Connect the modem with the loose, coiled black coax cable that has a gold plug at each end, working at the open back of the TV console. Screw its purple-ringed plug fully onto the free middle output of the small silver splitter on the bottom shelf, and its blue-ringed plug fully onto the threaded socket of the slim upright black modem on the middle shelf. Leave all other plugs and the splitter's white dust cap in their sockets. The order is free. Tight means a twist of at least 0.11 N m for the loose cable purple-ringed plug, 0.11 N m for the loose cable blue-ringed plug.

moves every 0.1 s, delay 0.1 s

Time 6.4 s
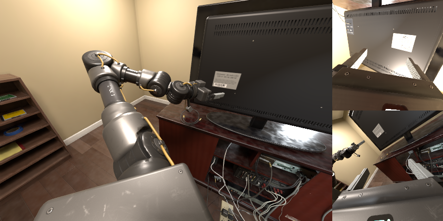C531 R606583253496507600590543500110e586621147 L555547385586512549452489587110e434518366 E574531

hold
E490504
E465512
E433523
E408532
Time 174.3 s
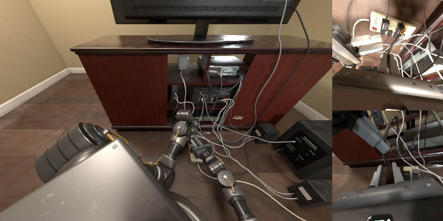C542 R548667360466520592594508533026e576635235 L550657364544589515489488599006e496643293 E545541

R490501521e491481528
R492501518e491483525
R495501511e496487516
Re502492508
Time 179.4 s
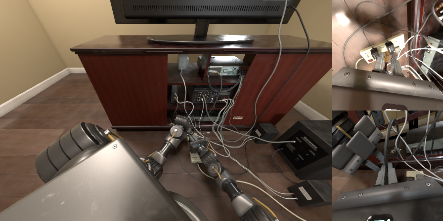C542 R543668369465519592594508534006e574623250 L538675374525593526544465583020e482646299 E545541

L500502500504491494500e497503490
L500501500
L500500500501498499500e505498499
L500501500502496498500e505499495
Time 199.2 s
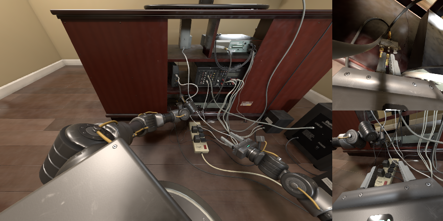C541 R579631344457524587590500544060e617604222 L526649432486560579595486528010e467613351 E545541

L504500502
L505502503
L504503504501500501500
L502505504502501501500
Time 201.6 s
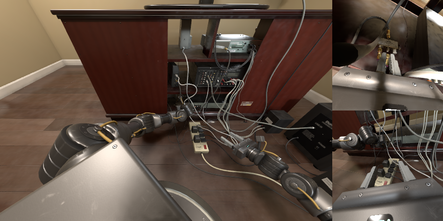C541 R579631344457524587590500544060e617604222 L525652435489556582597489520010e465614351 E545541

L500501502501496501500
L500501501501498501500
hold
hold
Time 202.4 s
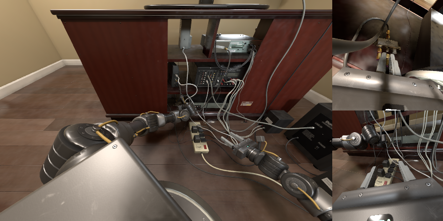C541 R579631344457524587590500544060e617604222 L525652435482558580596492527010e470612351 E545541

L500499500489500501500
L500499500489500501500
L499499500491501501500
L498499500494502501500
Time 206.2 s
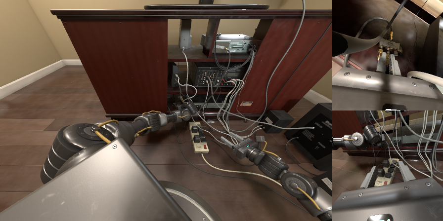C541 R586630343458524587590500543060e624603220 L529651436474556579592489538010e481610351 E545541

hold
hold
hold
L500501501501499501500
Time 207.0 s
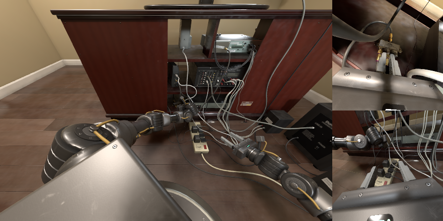C541 R586630343458524587590500543060e624603220 L529651436469552580591491541010e485609351 E545541

L499500503
L498500503
L498500503
hold
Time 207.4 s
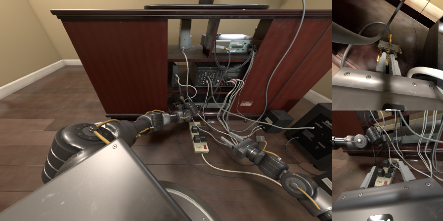C541 R579631344457524587590500544060e617604222 L521652438469551580591491541010e477609351 E545541

hold
hold
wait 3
L499500500500501500500
L498499500500502501500
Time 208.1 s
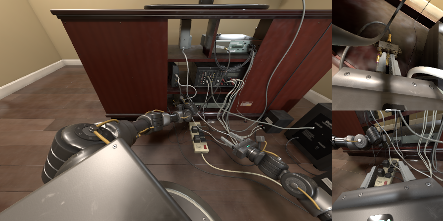C541 R579631344457524587590500544060e617604222 L520652438469551580591491541010e477609351 E545541

L497499499500503501500
L497499499
L497499499500502500500
L497499500500502500500
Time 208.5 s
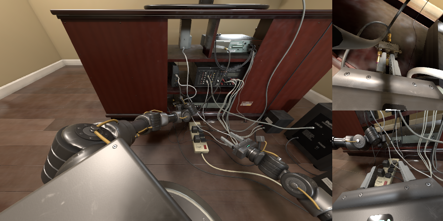C541 R579631344457524587590500544060e617604222 L520652438471551581592491538010e474610352 E545541

hold
L499500500
hold
hold
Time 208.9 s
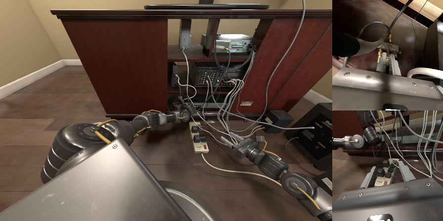C541 R579631344457524587590500544060e617604222 L519651438472551581593491537010e472610352 E545541

hold
L500501500501499499500
L501502500501497499500e503498500
L501503500501497497500
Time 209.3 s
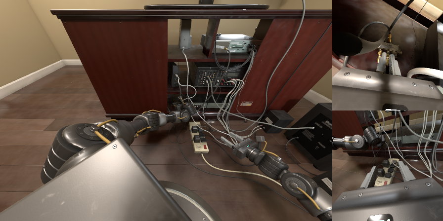C541 R586630343458524587590500543060e624603220 L527650437473551582592490537010e480609352 E545541

L501503500501497497500
L500502501501499497500
L500501501
L499500502
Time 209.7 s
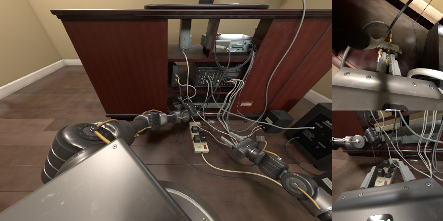C541 R579631344457524587590500544060e617603222 L519652438472551581591487540010e473610352 E545541

hold
L499500502
hold
hold
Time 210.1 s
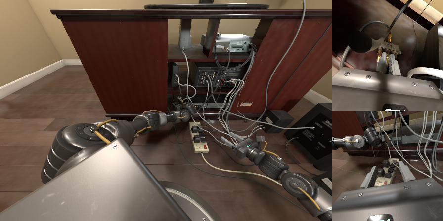C541 R579631344457524587590500544060e617603222 L519652438472551581591486540010e472610352 E545541

L500500501
hold
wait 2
L500500500498500504500
L499500501496501508500
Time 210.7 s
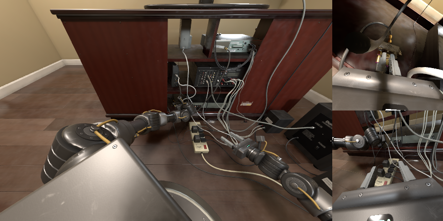C541 R579631344457524587590500544060e617603222 L519652439472551581591487540010e473610352 E545541

L499500501493501513500
L499500501492501516500
L500500500492501518500
L500500500492502518500
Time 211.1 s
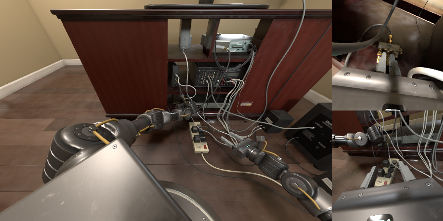C541 R579631344457524587590500544060e617603222 L519652439464552577592506539010e477608352 E545541

L500499501492502517500
L500499501492501515500
L499500501495500511500
hold
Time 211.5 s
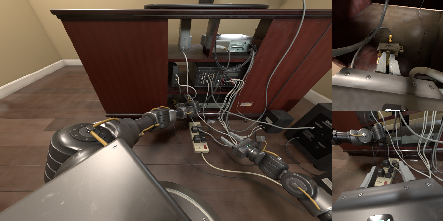C541 R579631344457524587590500544060e617603222 L519651439454552572589529535010e486603352 E545541

L499501500
L499501500500500501500
hold
hold
hold
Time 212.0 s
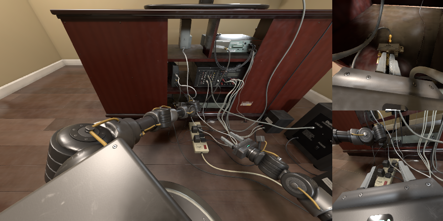C541 R579631344457524587590500544060e617603222 L519651439453552572588532535010e488602351 E545541

L499500500499500504500
L499499500498499507500
L498499500497499509500
L498499500497499509500
L500499498498500507500
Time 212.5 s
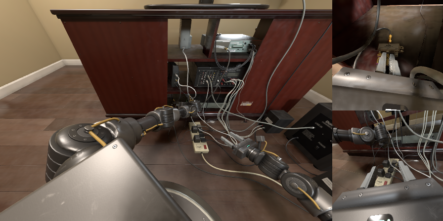C541 R579631344457524587590500544060e617603222 L519651439450550570586538534010e492601350 E545541

L500500496
L501500495
L501500495
hold
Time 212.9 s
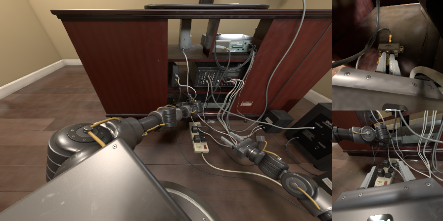C541 R579631344457524587590500544060e617603222 L519651438447549569584543534010e494600350 E545541

L500500498
hold
hold
L500500499499502503500
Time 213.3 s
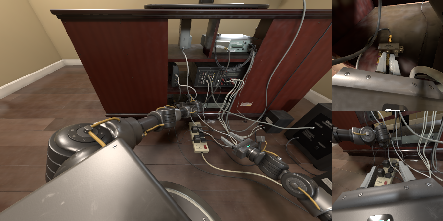C541 R579631344457524587590500544060e617603222 L519651438447549569584543533010e494600350 E545541

L500499498499505505500
L500499498498506507500
L499500498498507508500
L500500498498507509500
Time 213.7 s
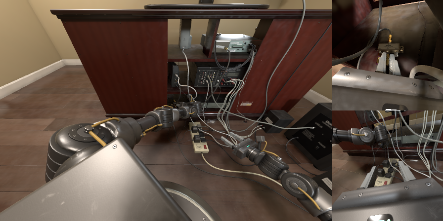C541 R579631344457524587590500544060e617603222 L519651437449548571584547528010e490601351 E545541

L499500498498507508500
L500500498499505506500
hold
hold
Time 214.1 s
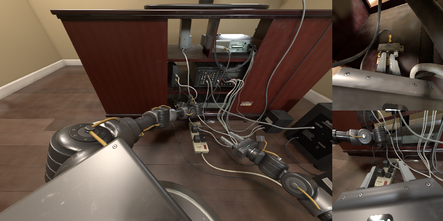C541 R579631344457524587590500544060e617604222 L519650437451545575582554521010e486602353 E545541

hold
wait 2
L500501500499500501510
hold
L500500499
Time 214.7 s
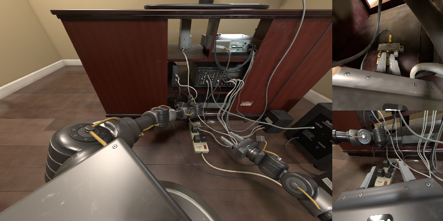C541 R579631344457524587590500544060e617603222 L519650437451545575582554520014e486602353 E545541

L502500497
L503498494
L505496493500500501492
L504494493500500500500
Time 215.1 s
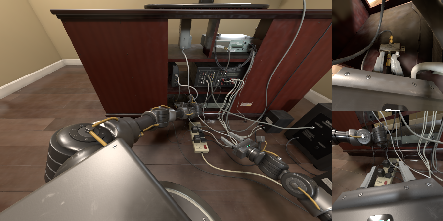C541 R579631344457524587590500544060e617603222 L520649435451546575581555520020e485602353 E545541

L503494496501500494500
L500494499502500487500
L497494502502499483500
L496494503502499481506
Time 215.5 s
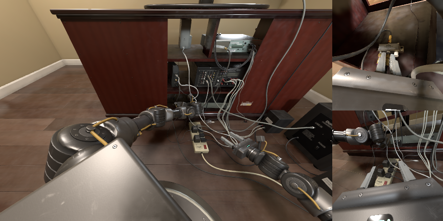C541 R579631344457524587590500544060e617603222 L521647434457550575587545520012e481603354 E545541

L494495503502499480500
L493496504503498480515
L492496505503498480500
L493497505503499480509
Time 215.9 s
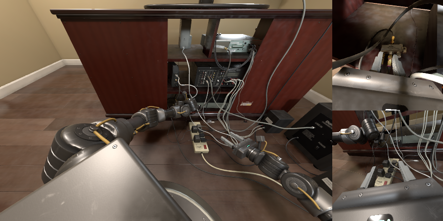C541 R579631344457524587590500544060e617603222 L519646435470558576595519523027e470607355 E545541

L493497505503499481500
L494498504502499484500
L495498503502499488500
L496499502501500491500
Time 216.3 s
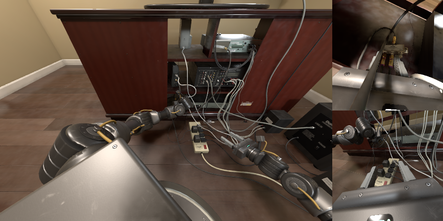C541 R579631344457524587590500544060e617603222 L516645437483561577597496525036e461612353 E545541

L498499501501500495500
hold
hold
hold
L501502499
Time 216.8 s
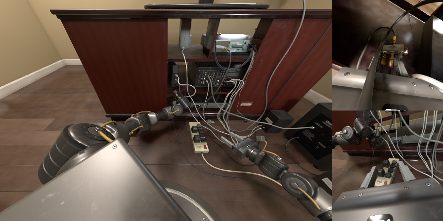C541 R579631344457524587590500544060e617603222 L515645437487561578596489525036e459614352 E545541

L501504498
L501506498
L500507498
L501507498
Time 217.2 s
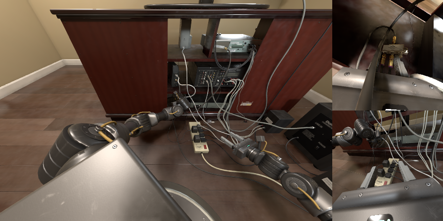C541 R579631344457524587590500544060e617603222 L516646437487561578596489525036e459614351 E545541

L501507498
L501506498
L501506498
L501505499
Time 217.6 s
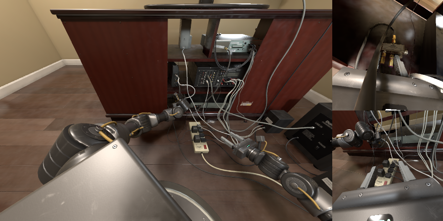C541 R579631344457524587590500544060e617603222 L516649436487561578596489525036e459615351 E545541

L500505500
hold
hold
hold
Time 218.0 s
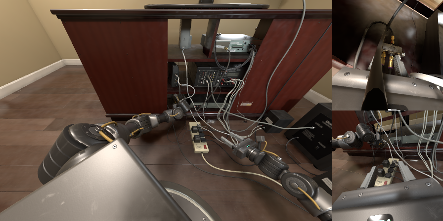C541 R579631344457524587590500544060e617603222 L516651436487561578596489525036e460616350 E545541

hold
L499498501500501500503
L498496501500502500500
L498493503
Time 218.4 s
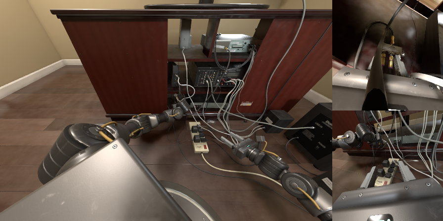C541 R579631344457524587590500544060e617603222 L516650436487561578597489524039e459616350 E545541

L498492504500501500497
L498493506
L498496505
hold
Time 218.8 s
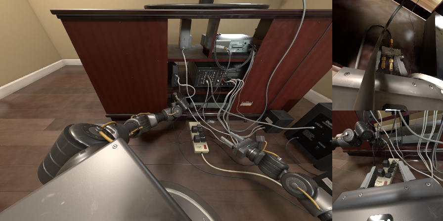C541 R579631344457524587590500544060e617603222 L515648437488561578597489523036e458616350 E545541

L500499501
hold
L500500501500500500496
L500500501
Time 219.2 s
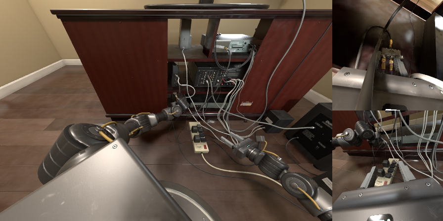C541 R579631344457524587590500544060e617603222 L515648438488561578597489523032e459615351 E545541

L500501501
L500504501
L500506500
L500507500
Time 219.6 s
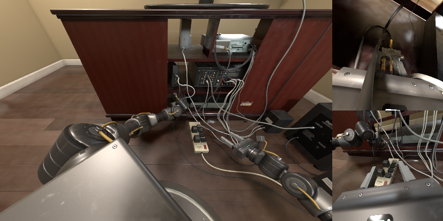C541 R579631344457524587590500544060e617603222 L515649438488561578597490523032e459615351 E545541

L500507500
L499508500
L499509499
hold
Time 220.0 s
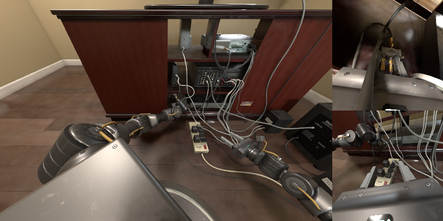C541 R579631344457524587590500544060e617604222 L515650439489560579597488522033e459616350 E545541

R500501500
hold
hold
hold
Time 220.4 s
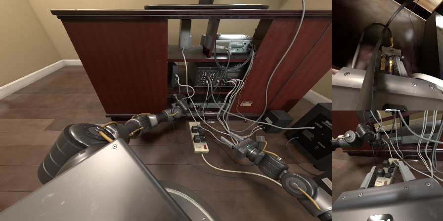C541 R579631344457524587590500544060e617604222 L515650439489560579597488522033e459616350 E545541

hold
L498506499
L498503499
L498498499498500501503
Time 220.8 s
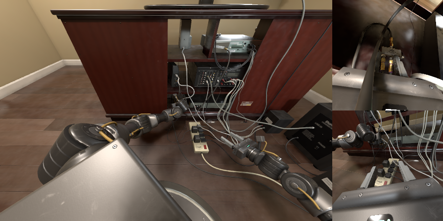C541 R579631344457524587590500544060e617604222 L515650439489560579597488522033e459616350 E545541

L498495498
L499493497499499500500
L502494496500494500500
L504496495500489500500
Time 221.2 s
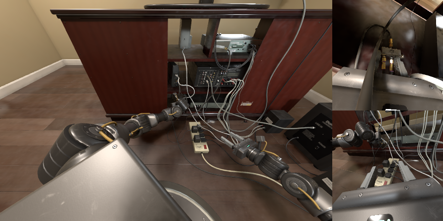C541 R579631344457524587590500544060e617603222 L515648438488561578597489524036e459616350 E545541

L504498496500491500500
hold
hold
L500499500500500500496
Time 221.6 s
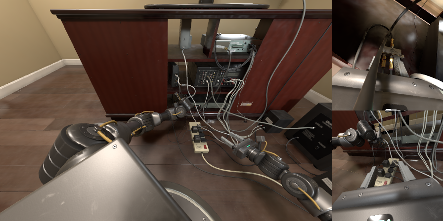C541 R579631344457524587590500544060e617603222 L516648436480561577594489533036e463613352 E545541

hold
L500500500
hold
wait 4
L501500501500499500500
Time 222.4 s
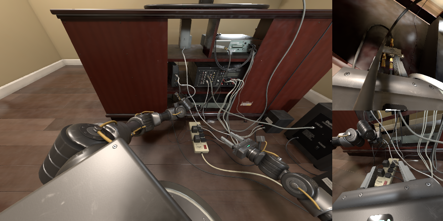C541 R579631344457524587590500544060e617603222 L516648436480561577594489533032e463613352 E545541

L502501502500498500500
L502503502
L500505501
L499506500
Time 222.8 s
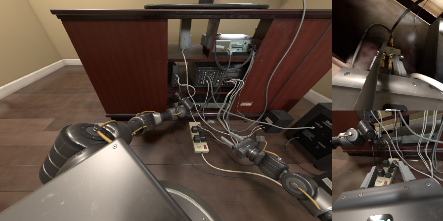C541 R579631344457524587590500544060e617603222 L516648437479561576593489534032e465613352 E545541

L499506500
L500507500
L500508500e500500500
hold
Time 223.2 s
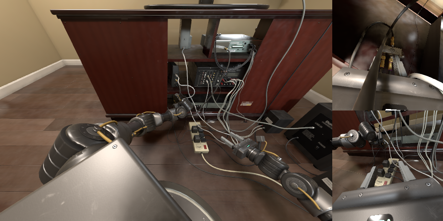C541 R579631344457524587590500544060e617603222 L516650437479561577593488534033e466613351 E545541

L499507499
L499506499
hold
hold
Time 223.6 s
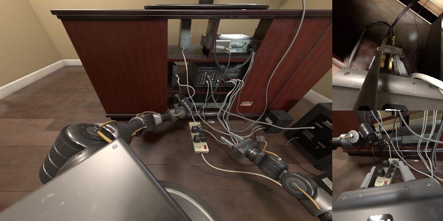C541 R579631344457524587590500544060e617604222 L517651437479560577593488534035e465613352 E545541

hold
hold
hold
L498503499499500501503
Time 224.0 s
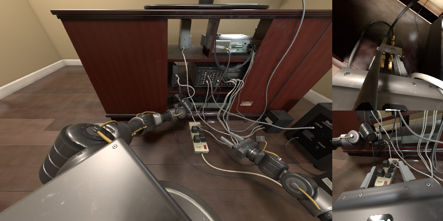C541 R579631344457524587590500544060e617604222 L517651437479560577593488534035e465613351 E545541

L498502499
L498495499
L499486500
L500486501
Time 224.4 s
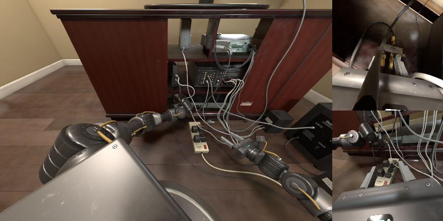C541 R579631344457524587590500544060e617603222 L516650437479561577593489534038e465613351 E545541

hold
hold
L501500500
L501500500500500500495
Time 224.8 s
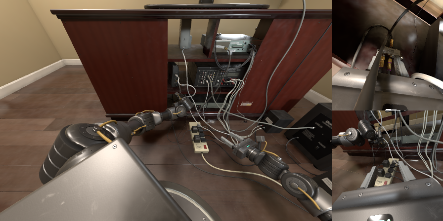C541 R579631344457524587590500544060e617603222 L516648437479561576593489534038e464612352 E545541

hold
hold
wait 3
L499500499
L498500499
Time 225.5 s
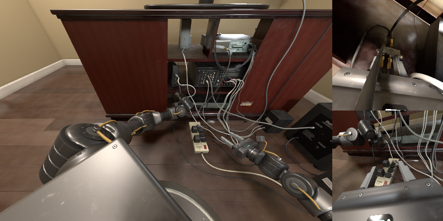C541 R579631344457524587590500544060e617604222 L516648437479561576593489534033e464612352 E545541

L498503500
L499505500
L500506500
L501505500
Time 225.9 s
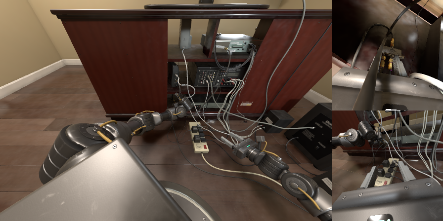C541 R579631344457524587590500544060e617604222 L516649437479561576593489534033e464613352 E545541

hold
hold
hold
hold
L500505500
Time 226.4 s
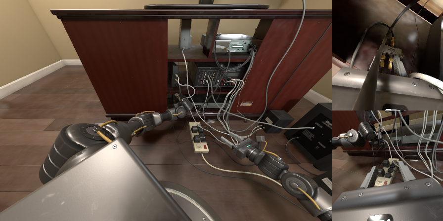C541 R579631344457524587590500544060e617604222 L516650437479561577593489534033e465613352 E545541

L500508500
L500508500
L500506500499500500500
hold
